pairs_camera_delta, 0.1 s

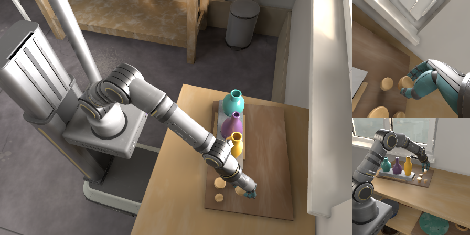R 215 234 826, 4 53 85, 84 44 -31, 28, tips 13 18 104, 18 58 106, 4 58 106. Base. Camera 925, -4 -53 -85

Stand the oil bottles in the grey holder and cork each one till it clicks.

position x=-6 y=-62 z=-34 rotation rx=+0.1 ry=-0.1 rz=+0.1 grip=-15 thumb thumb_x=+1 thumb_y=+18 thumb_z=-4 index index_x=-1 index_y=-12 index_z=-3 middle middle_x=+0 middle_y=-5 middle_z=-1 | base forward=+0 left=+0 turn_left=+0.0
